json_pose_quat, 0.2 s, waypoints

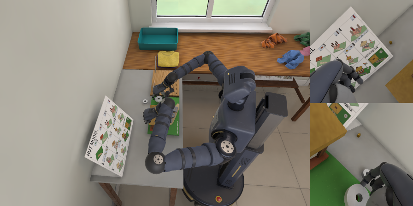R 541 -202 61, 0 0 -100, 91 42 0, 34, tips 15 12 124, 15 76 125, 6 45 62, -10 43 55, -22 42 51. L 483 98 209, 0 0 -100, -99 -13 0, 27, tips 14 -17 124, 15 -76 126, 6 -43 74, -10 -40 66, -21 -40 59. Base. Camera 201 717 1187, 24 -59 -77, -94 -33 -4
{"right": {"position": [0.541, -0.202, 0.061], "rotation": [0.002, 0.537, 0.843, 0.001], "gripper": 0.034, "thumb": [0.015, 0.012, 0.124], "index": [0.015, 0.076, 0.125], "middle": [0.006, 0.045, 0.062], "ring": [-0.010, 0.043, 0.055], "little": [-0.022, 0.042, 0.051]}, "left": {"position": [0.483, 0.098, 0.209], "rotation": [0.001, -0.753, 0.658, -0.002], "gripper": 0.027, "thumb": [0.014, -0.017, 0.124], "index": [0.015, -0.076, 0.126], "middle": [0.006, -0.043, 0.074], "ring": [-0.010, -0.040, 0.066], "little": [-0.021, -0.040, 0.059]}, "base": [0.000, 0.000, 0.000]}

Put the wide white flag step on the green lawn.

{"right": {"rotation": [0.002, 0.540, 0.842, 0.001], "gripper": 0.019, "thumb": [0.016, 0.024, 0.123], "index": [0.016, 0.064, 0.123], "ring": [-0.010, 0.043, 0.056], "little": [-0.021, 0.042, 0.051]}, "left": {"position": [0.484, 0.098, 0.209], "gripper": 0.028, "thumb": [0.015, -0.017, 0.124], "middle": [0.006, -0.043, 0.075]}}
